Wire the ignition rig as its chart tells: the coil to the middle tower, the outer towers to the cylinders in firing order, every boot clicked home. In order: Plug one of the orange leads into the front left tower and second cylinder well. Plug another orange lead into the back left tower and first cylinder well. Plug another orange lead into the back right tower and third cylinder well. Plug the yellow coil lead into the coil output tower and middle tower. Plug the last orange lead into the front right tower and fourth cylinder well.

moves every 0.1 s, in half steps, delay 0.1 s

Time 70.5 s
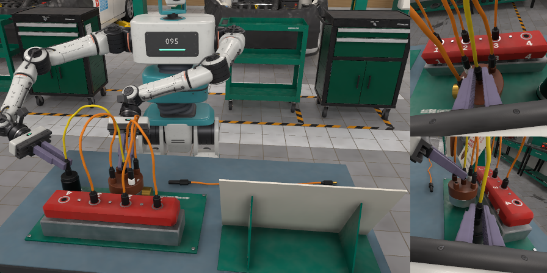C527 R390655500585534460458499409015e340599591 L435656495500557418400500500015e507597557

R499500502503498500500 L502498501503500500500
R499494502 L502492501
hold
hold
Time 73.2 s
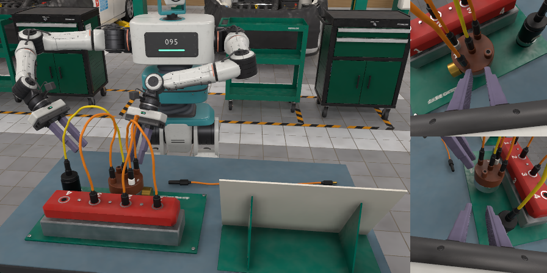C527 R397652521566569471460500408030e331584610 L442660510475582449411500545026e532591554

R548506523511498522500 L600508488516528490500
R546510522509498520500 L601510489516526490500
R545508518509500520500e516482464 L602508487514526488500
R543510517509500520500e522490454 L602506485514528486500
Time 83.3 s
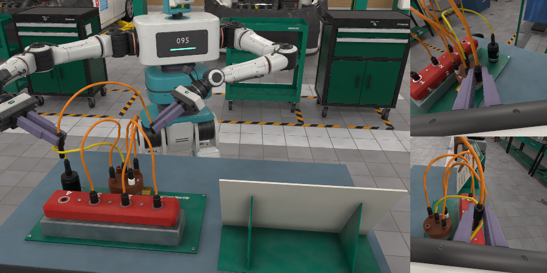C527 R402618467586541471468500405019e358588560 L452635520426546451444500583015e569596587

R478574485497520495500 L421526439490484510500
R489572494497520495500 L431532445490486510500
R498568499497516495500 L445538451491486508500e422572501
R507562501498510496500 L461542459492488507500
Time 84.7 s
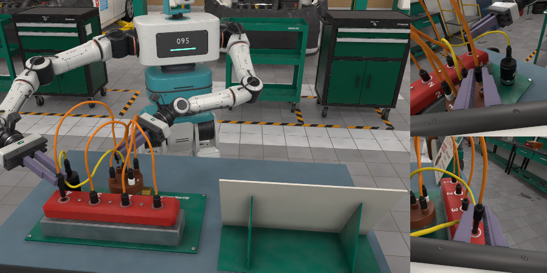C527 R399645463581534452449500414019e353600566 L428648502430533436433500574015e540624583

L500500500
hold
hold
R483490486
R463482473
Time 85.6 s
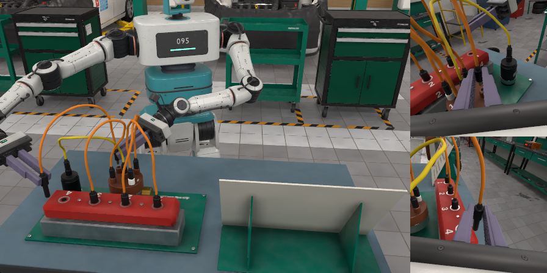C527 R391641457581534453450500414019e362601558 L428648501430533436433500574015e539624583

hold
hold
hold
hold
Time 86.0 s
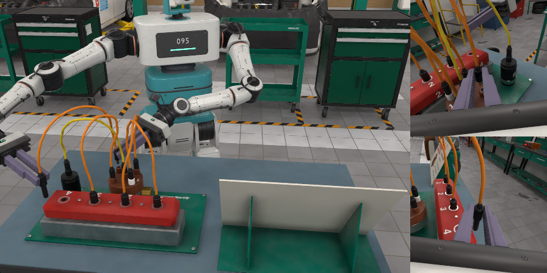C527 R391640456581534453449500414019e365601556 L428648501430533436433500574015e539624583

hold
hold
hold
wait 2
R516508513
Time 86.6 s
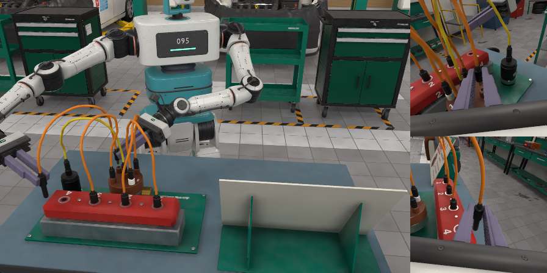C527 R391640456581534453449500414019e365601556 L428648501430533436433500574015e539624583

R531516525e444486545
R537518530498500499500e451488542
R537520530e465492534
R525516520
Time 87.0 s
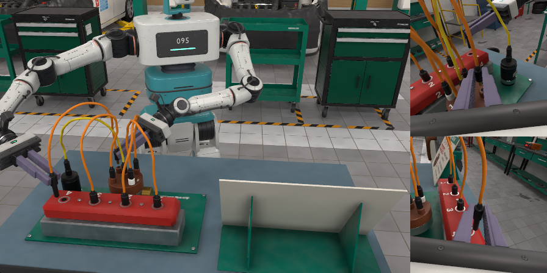C527 R397644461581533452449500414019e356599563 L428648501430533436433500574015e539623583

R508504509
hold
hold
hold
hold
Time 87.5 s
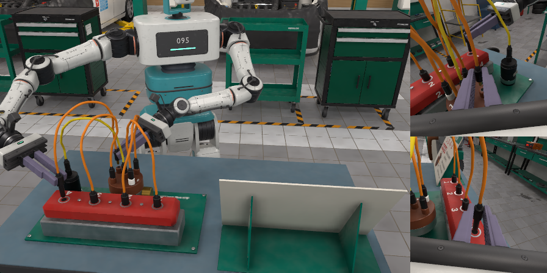C527 R399645463581533452450500414019e353599566 L428648501430533436433500574015e539623584

hold
L499500502
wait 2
R501508498 L500510503502500501500
R501516498502500501500 L501522506
R500524500 L500526503
R498532499 L500524500
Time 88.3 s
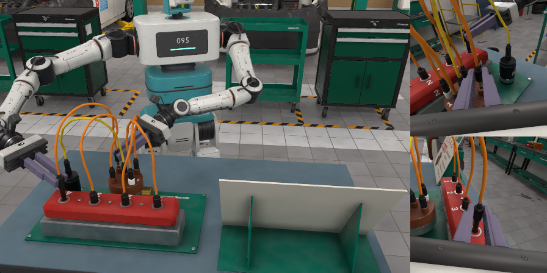C527 R399646463582533453450500414019e354600565 L428649502430533437433499574015e539625584

R500542500 L500526500e493524512
R500554500502500501500 L500534500501500498500e490524512
R500562500503500505500 L498540499505500497500
R500566500505500509500 L498548499508500493500
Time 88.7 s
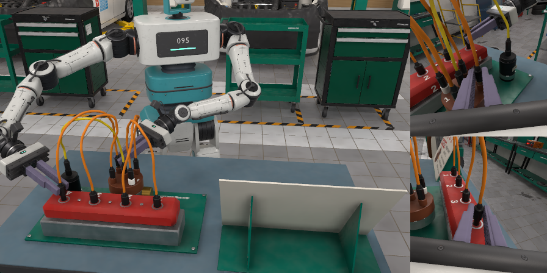C527 R399654463582533452450500414019e357604563 L428654502430532436433500574015e538630587

R500560500 L498548499509500492500
R500536500 L500536500508500493500
R500518500505498504500 L500518500505500497500
R500498500503498500500 L500498500503500500500
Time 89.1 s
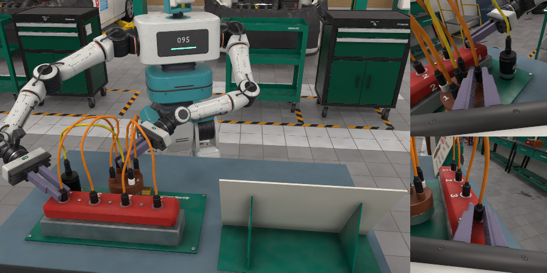C527 R399658463581534452449499414019e359606562 L428655502430532436433500574015e537630587

R500494500 L500494500
R500494500500500500500
L500494500
hold
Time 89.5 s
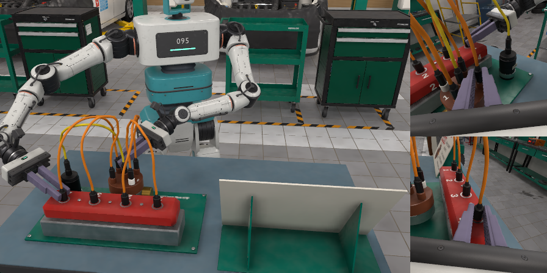C527 R399658463581534453450500413019e358606563 L428655502430533437433499574015e538630587

R500494500500500500510 L500494500499500502510
R500494500500500500506 L500494500499500502506
hold
hold
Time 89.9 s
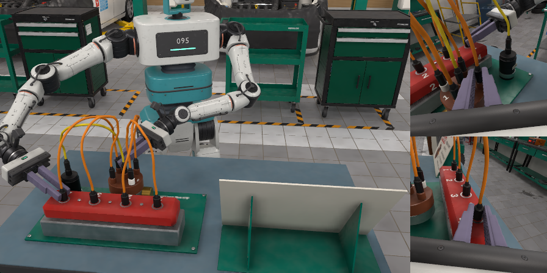C527 R399658463581535453450500413019e358605563 L428655502430533437433499574015e538630587

hold
hold
R495502503 L505502504
R476492514 L521494519
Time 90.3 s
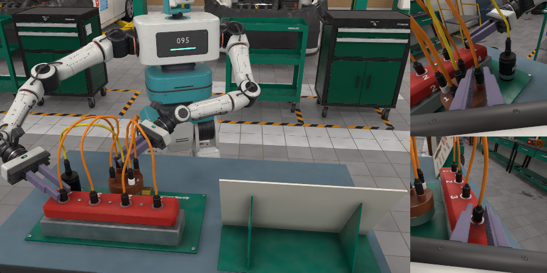C527 R399657463581534453450500413025e358605563 L428654502430533437433499574021e538629587

R455482528 L541484535
R436474538 L557476551e570508525
R425472545500500500525 L563472559500500500529e579502530
R424472544 L563472559
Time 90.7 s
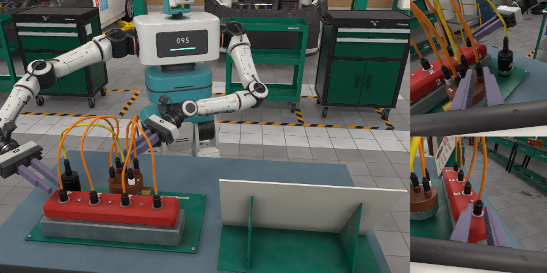C527 R390653468581534453450500414025e353602568 L436651509430533437433499574021e548632591

R431474542 L560476556
R440484536 L554486548
R451494530 L543496539e541514538
R469500516 L524500522e520516526
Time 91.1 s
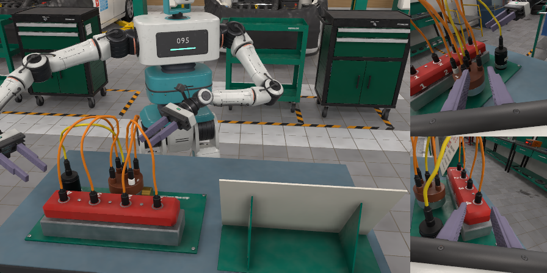C527 R375648477581534453450500414050e347599574 L449646521430533436432499574048e563632599

L507502508
hold
hold
hold
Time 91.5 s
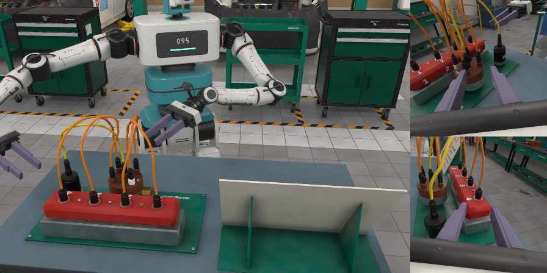C527 R371648479581534453450500414050e347599575 L452646524430533437433499574050e565634602

hold
hold
hold
hold
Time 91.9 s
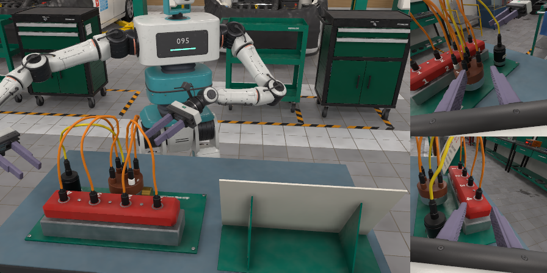C527 R371648479581534453450500413050e347599575 L452646524430533437433499574050e565634602

hold
hold
hold
hold
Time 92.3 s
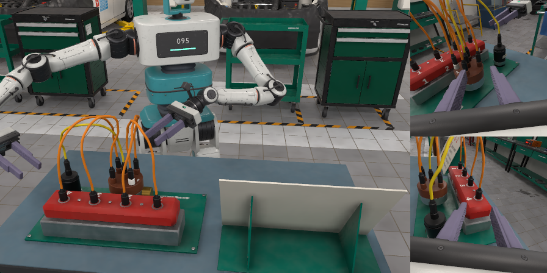C527 R371648479581534453450500413050e347599575 L452646524430533437433499574050e565634602

done
